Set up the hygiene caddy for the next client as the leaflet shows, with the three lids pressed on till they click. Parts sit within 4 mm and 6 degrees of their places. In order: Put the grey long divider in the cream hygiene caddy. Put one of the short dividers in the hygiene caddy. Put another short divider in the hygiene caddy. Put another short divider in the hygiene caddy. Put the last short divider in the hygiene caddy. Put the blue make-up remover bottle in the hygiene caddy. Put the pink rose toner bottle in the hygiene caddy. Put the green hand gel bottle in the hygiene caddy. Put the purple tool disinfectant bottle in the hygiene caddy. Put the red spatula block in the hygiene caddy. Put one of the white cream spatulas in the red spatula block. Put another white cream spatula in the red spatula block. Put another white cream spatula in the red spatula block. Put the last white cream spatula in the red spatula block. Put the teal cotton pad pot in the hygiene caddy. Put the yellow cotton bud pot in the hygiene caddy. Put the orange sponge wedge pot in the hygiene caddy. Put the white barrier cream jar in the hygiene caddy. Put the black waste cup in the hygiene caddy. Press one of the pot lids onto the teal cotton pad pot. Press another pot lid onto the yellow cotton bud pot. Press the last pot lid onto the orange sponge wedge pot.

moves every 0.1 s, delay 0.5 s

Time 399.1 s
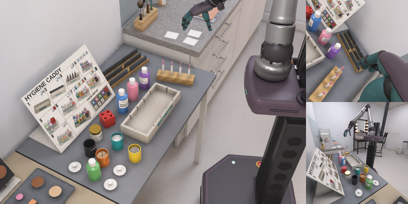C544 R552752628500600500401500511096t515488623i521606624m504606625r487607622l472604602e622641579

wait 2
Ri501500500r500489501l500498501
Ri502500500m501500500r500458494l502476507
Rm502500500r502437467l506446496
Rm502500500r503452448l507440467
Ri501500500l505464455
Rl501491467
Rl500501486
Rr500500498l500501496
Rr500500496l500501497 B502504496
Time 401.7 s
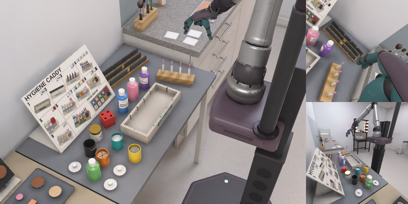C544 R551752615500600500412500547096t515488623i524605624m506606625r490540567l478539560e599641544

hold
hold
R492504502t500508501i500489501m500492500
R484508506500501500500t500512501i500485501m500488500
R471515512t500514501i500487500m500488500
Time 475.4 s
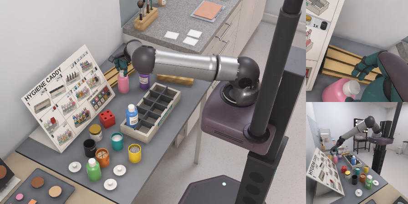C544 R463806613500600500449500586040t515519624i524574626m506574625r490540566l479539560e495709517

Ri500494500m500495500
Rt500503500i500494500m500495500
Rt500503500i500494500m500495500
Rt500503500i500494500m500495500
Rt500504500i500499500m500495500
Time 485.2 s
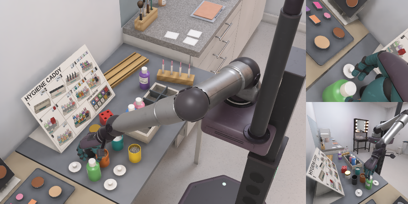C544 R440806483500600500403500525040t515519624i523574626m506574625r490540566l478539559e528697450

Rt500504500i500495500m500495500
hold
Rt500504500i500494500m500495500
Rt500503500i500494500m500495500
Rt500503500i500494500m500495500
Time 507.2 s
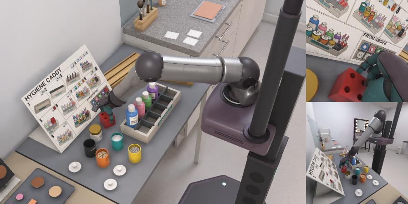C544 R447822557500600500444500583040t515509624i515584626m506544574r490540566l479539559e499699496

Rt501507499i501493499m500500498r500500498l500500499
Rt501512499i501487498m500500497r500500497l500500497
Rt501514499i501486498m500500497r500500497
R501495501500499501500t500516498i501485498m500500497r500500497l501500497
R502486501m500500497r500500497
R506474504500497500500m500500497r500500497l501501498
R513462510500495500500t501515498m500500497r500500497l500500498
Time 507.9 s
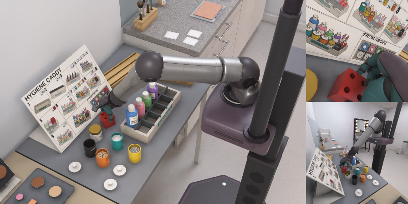C544 R447822557500600500444500583032t515514624i515579625m506544573r490540565l479539559e499699497

R522455519500493500500e514464500
R529452527500492500500m500500497r500501497l500500498e514467501
R534452532500491500500e514468504
R537454535500491500500m500500497e513471509
R540456535500490500500m500501498r499501499l500501499e513471512
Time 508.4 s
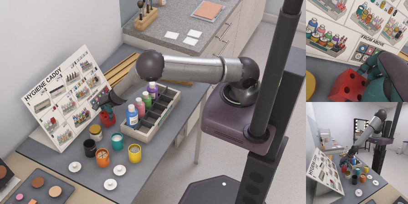C544 R448817558500600500442500582031t515515624i515578625m506544568r490540560l479540554e501694496

R543458535500490500500
R546461534500490500500
R549465534500490500500r500501499l500501499
R551469534499490500500
R553474534499489500500
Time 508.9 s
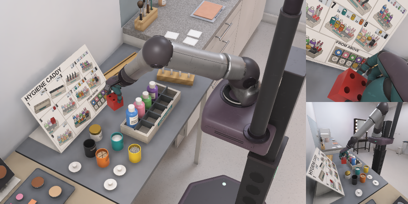C544 R460798570500600500433500574031t515515624i515578625m506544564r490541557l479540552e507681497

R555480535499489500500
R557489535500490500500
R555500533500491500500
R550512529500492500500
R541525523500494500500
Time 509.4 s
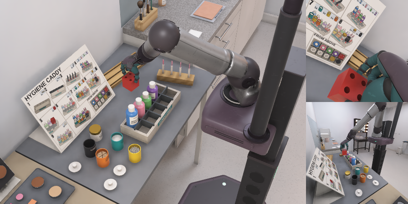C544 R480783584500600500423500563032t515515624i515578625m506545563r490542556l478542551e511671506

R529539516500496500500
R518548509500497500500
R509550504
R505544502
R503535500
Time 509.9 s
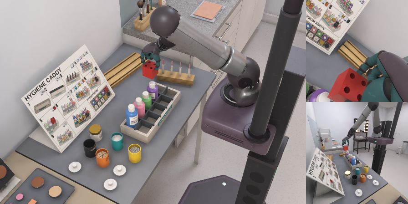C544 R501782597500600500415500552032t515515624i515578625m506545563r490542556l478542551e509674524

R502523500
R501512500
hold
hold
hold
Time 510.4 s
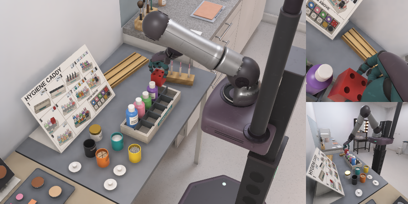C544 R507800601500600500413500549032t515515624i515578625m506545563r490542556l478542551e503689535

hold
hold
R501499499
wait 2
R501500500
R500503500
R500505500499501500500
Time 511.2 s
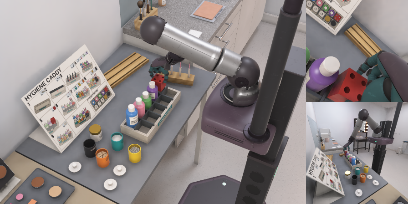C544 R508805600500600500413500549032t515515624i515578625m506545563r490542556l478542551e502692536

R501506500
R501506500
R501506500
R501506500
R501506500
R501506500
R501506500
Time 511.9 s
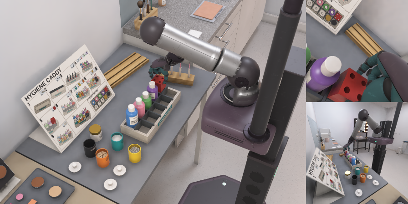C544 R507807600500600499413501550032t515515624i515578625m506545563r490542556l478542551e502693537

R501506500e497509499
R501506499
R501506499
R501506499
R501506500
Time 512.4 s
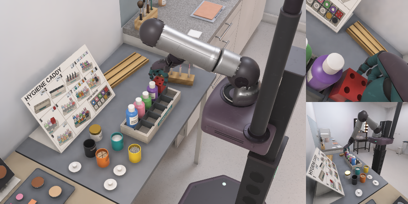C544 R507810600500600499413501550032t515515624i515578625m506545563r490542556l478542551e501696538

R501505500
R501505500
R501506500
R501506500
R501506500
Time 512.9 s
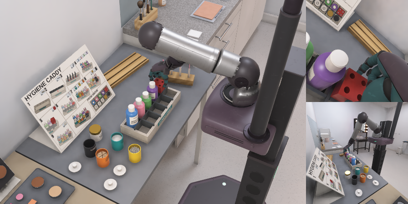C544 R507813600500600499413501550032t515515624i515578625m506545563r490542556l478542551e500699538

R501506500
R501506500
R501505500
hold
hold
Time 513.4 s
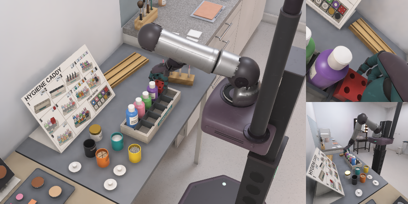C544 R507815600500600499413501550032t515515624i515578625m506545563r490542556l478542551e500701539

Rt501512499i501488499r500501500
R501500500t500504500i500496500r500501500
R501499500t500499500i500501500r500499500
R501497500t500497500i500503500r500499500
R502491500500499500500t500495500i500505500
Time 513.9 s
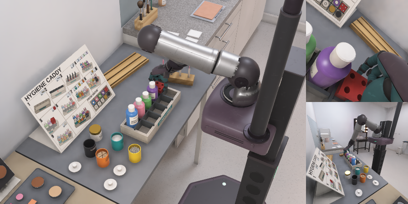C544 R507817600500600499413500550032t515514624i515579625m506545563r490543556l478542551e500703539

R502482501500498500500
R502470506501494501500t500498500m500499503r500499502l500499502
R502460512501488501500m500499507r500499503l500499503
R503455520501483502500m500499507r500499507l501498506
R504454526500480502500t500506500i500495500m500500508r500499508l501498507
R506456531500479502500t500512500i500488500
R509460535500478502500i500488500e516491530
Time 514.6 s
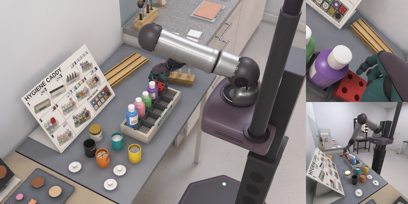C544 R507812601500600499412500547040t515509624i515584625m506544564r490542556l478541551e500699539

R511467538500478502500t500510500i500487500e516500536
R513475542500478502500t500509500i500489500e517507541
R513486545500478502500t500509500i500494500e520515547
R512497547500479502500t501501499i501496499e522523550
R509510543500479503500t501506499i502491498m500500498r500500499l500500499e522531548
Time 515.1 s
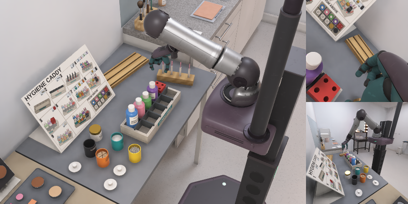C544 R509794611497600500402497522025t515519624i515574626m506544574r490540566l479539559e507690547

R507519536500480503500t500501500i500497500m500500499r500500501l500501500
R504522524500484502500t500507499i500495499m500500499r500500499l500500499
R503520513500489501500t500501501i499504501m500500501r500500501l500500501
R501513505
hold
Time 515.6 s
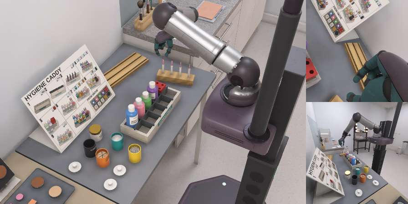C544 R513789630495600499401495490009t515528624i516561625m506544574r490540566l479539559e515696565

hold
hold
hold
hold
hold
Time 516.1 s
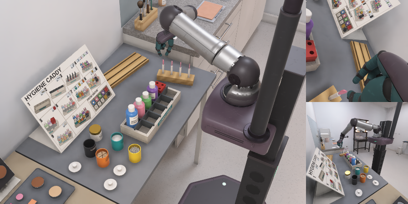C544 R514796637494600498404493475007t515531625i515562626m506544574r490540566l478539560e520705575

R500499498
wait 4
R501508499500502501500
R501517500500504501500
R501523499
R500522500e499515502
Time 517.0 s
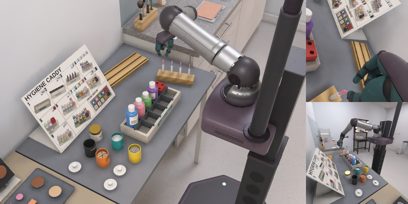C544 R514796636494600498403493475007t515531625i515562626m506544574r490540566l478539560e520705574

R501518499
R501515499
hold
hold
hold
Rt500507500i501495500
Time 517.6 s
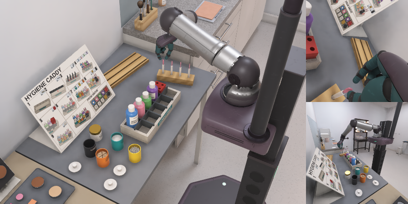C544 R514803636493600498403492478007t515531625i515562626m506544574r490540566l478539560e520710576

hold
Rt500507500i501494500
Rt499506499i500494500
Rt499506500i500494500
Rt500503499i500496499
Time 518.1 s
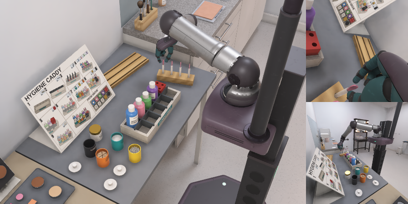C544 R514806636493600498403492478007t515531625i515562626m506544574r490540566l478539560e520711576

Rt501507497i501494497m500500499r500500499l501500499
Rt502511496i502490496m500500497r500500497l501500497
Rt502514495i502493496
R501494500t501513496i501494497m500500497r500500497l501500497
R501488500m500500497r500500497l501500497
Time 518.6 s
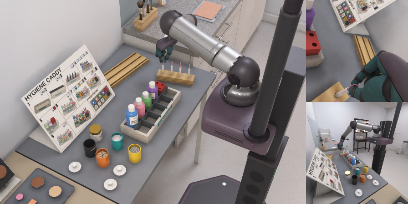C544 R514806636493600498403492478000t514540625i516555627m506544574r490540566l478539560e520711576

R501483500i501490496m500500497r500500497
R500480499t502509497m500500497r500500497l500500498
R500477498500502500500
R500473497500504500500m500500497r500501497l500501498e495483490
R498468490500509500500e490475481
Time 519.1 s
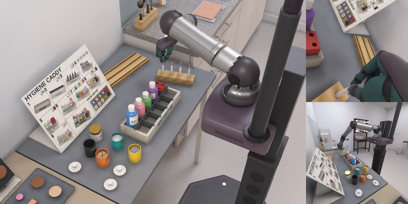C544 R514806636493600498403492478000t515542624i516554626m506544570r490540563l479539556e520710576

R495463483500515500500m500500497l500501498e485467470
R492460475500520500500r499501499e483459460
R491460469500522500500e484457453
R489464464500522499500m500501499r499501499l500501499e485458447
R487469460500522499500e486461442
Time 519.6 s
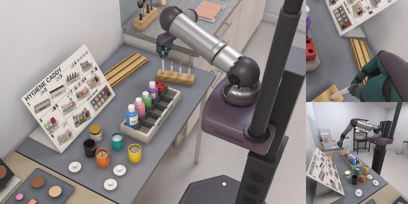C544 R514798636493600498402492480000t515542624i516554626m506544566r491540559l479540553e520705574

R486477456500523500500e488465438
R486485453500523500500r500502499e490470437
R488496453499523500500e492477439
R490505455499522500500e493485444
R492515460500522500500
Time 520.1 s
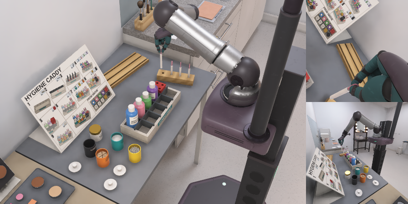C544 R510781625493600501401493509000t515542624i516554626m506545563r490541557l478541551e512686553

R494521467500521500500
R496522477500517499500
R499520487500512499500
R500514494500507500500
hold
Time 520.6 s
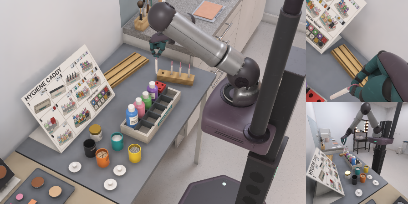C544 R504778606493600503409493541000t515542624i516554626m507545563r490543556l478541551e508677529

hold
hold
hold
hold
hold
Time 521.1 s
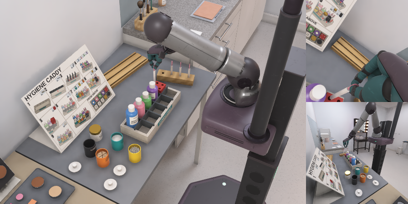C544 R502786599494600504420493559000t515542624i516554626m507545563r490543556l478541551e506680521

R501499501
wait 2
R502501501501500500500
R502503500502500501500
R502505499503500501500
R502506499
R502506500
R502506500
R501506500
R501506500
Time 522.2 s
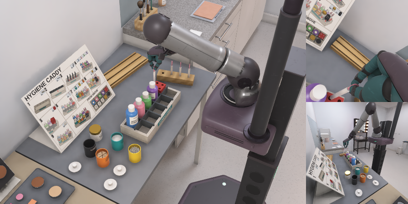C544 R503787599494600505420492559000t515542624i516554626m507545563r490543556l478541551e505681521

R501506500
R501506500
R501506500
R501506500
R501506500
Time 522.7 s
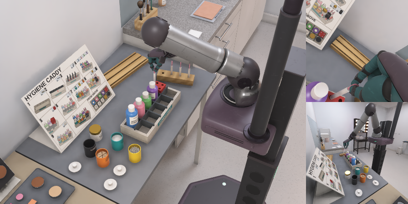C544 R503789599493600507420491559000t515542624i516554626m507545563r490543556l478541551e503684521

R501506501
R502506501
R502506500
R502507500
R501506500
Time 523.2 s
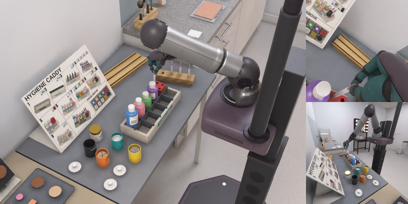C544 R503792599493600507420491559000t515542624i516554626m507545563r490543556l478541551e502686522

R501506500
R501506500
R501505500
R501503500
hold
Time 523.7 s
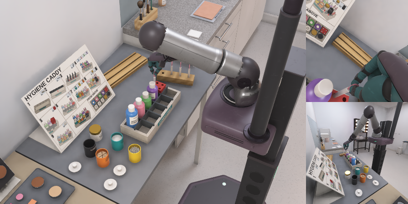C544 R503795599493600507420491559000t515542624i516554626m507545563r490543556l478541551e501689523

hold
Rt502507498i501493498
R501500500t501502499i501498499
R501499500t500499500i500501500
R501497500
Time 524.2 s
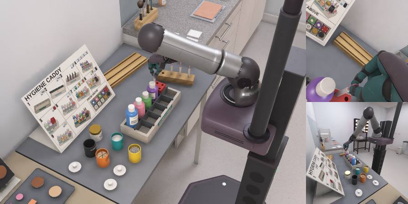C544 R503797599493600507420490559000t515542624i516554626m507545563r490543556l478541551e500690523

R502490500t500497500i499502500
R503481501t500496500i499504500
R509473505500498500500t500490500i499508500m500498503r500498504l500500503
R516469511499496500500t500492500i499506500m500499504r500499503l500499503
R529470522499495500500i500503500m500499507r500498506l501498506
R539474531499494500500m500500506r500499504l500499503
R548481536499494500500m500501504r500500504
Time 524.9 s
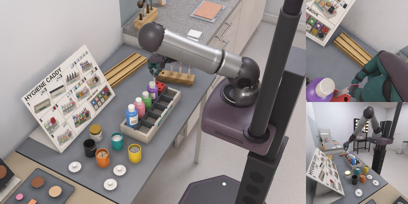C544 R503794599493600507420491559000t515539624i516557626m507545563r490543556l478541551e501688523

R553489538499493500500m500500502r500500502l500500502e513507558
R556497536499492500500m500500502r500500502e515514563
R557505535499491499500r500500502e518520565
R556513533499491499500m500500502r500500502l501500501e521525565
R553519531499491500500r500499501l501500501e524529563
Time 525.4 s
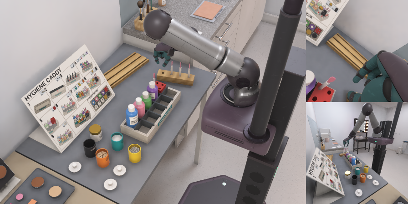C544 R514783608493600506416491553007t515531624i516563626m507544571r490541563l478540556e507681534

R545525526499492500500
R535528521499493500500l500500501
R523527513500495500500
R513522507
R505514503
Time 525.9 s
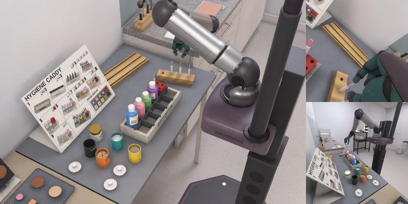C544 R537785622494600503410493543007t515531624i516563626m507543574r490541566l479540559e514689560

hold
hold
hold
R501499499
hold
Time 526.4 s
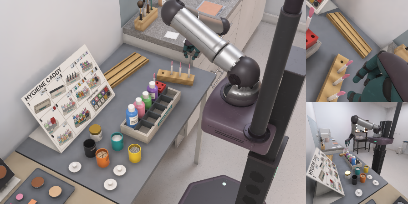C544 R547795628493600502407493536007t515531624i516563626m507543574r490540566l479540559e521698573

R501499498
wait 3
R500508498500502500500
R500517498500503500500e497512502
R500523498e496518503
R500523499500502499500e498517504
R500519500e500513504
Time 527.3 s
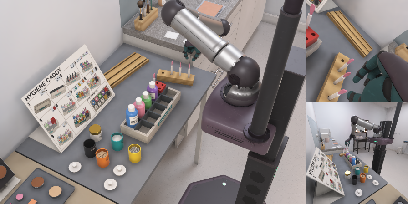C544 R547796628493600503407493536007t515531624i516563626m507543574r490540566l479540559e521699574

R501515499e500509503
hold
R501504499
hold
Rt500505500i500494500
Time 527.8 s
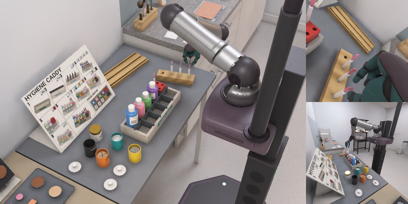C544 R546804628494600503408493539007t515531624i516563626m507543574r490540566l479540559e520704575

hold
R501499499t500505500i500493500
Rt500504500i501493500
Rt500504500i501493499
Rt500504500
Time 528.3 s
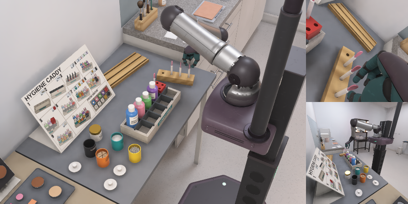C544 R546807628494600503408494540006t515532624i515562626m507543574r490540566l479540559e521706576

R501498499t500501500
R501493499t501505498i501494498m500500499l500500499
R501487499t501509496i502490496m500500497r500500497l500500497
R500483500t501510496i502489496l501500497
R500480500m500500497r500500497
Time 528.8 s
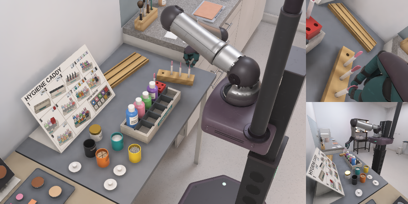C544 R547807628494600503408494540000t515538625i516553626m507543574r490540566l479540559e521706576

R499475499m500500497r500500497l501501498
R497469496500501501500m500500497l500500498e496479487
R490461488500503501500m500500497r500500497l500500498e491471476
R481457479500504500500m500500497r500500497l500500498e484466462
R470457470499506500500e479461448
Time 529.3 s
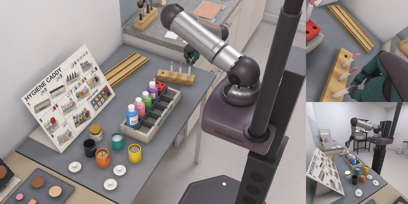C544 R547802628494600503408493540000t515539624i517551625m507544571r490540563l479540556e520702574

R461460465499507500500m500500497r500501498l500501498e479461438
R453467465500507500500e480465432
R447475468500507500500e482471430
R442486471500508500500m500501498r500501499l500501499e484481432
R440497474500508500500
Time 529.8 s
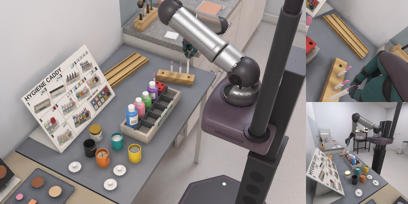C544 R541786623494600503410493543000t515539624i517551625m507544566r490540559l479540553e516690563

R447510478500508500500
R456519482500507500500i501491497r499501499
R472523489
R485522493500503500500
R495515497
